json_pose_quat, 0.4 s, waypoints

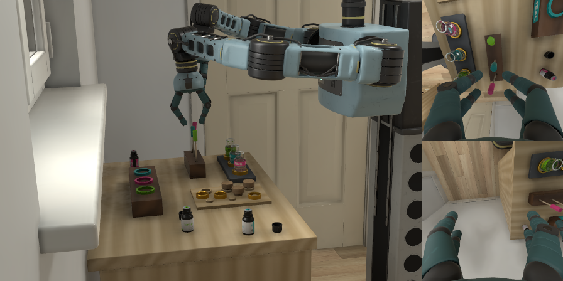R 468 -233 201, 17 -1 -99, 9 100 0, 112, tips 19 -66 131, 19 66 131, -19 66 131, -19 -66 131. L 504 -32 147, -7 1 -100, 99 -11 -7, 31, tips 19 23 131, 19 -24 132, -19 -29 131, -19 29 131. Base. Camera 684 1572 522, -14 -95 -26, -99 15 -3
{"right": {"position": [0.468, -0.233, 0.201], "rotation": [0.085, 0.042, 0.995, -0.003], "gripper": 0.112, "thumb": [0.019, -0.066, 0.131], "index": [0.019, 0.066, 0.131], "middle": [-0.019, 0.066, 0.131], "ring": [-0.019, -0.066, 0.131]}, "left": {"position": [0.504, -0.032, 0.147], "rotation": [0.027, -0.744, -0.667, 0.021], "gripper": 0.031, "thumb": [0.019, 0.023, 0.131], "index": [0.019, -0.024, 0.132], "middle": [-0.019, -0.029, 0.131], "ring": [-0.019, 0.029, 0.131]}, "base": [0.000, 0.000, 0.000]}

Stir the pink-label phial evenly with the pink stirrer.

{"left": {"position": [0.500, -0.057, 0.168], "rotation": [-0.021, -0.618, -0.786, -0.009], "gripper": 0.033, "index": [0.019, -0.025, 0.131], "middle": [-0.019, -0.024, 0.131], "ring": [-0.019, 0.024, 0.131]}}
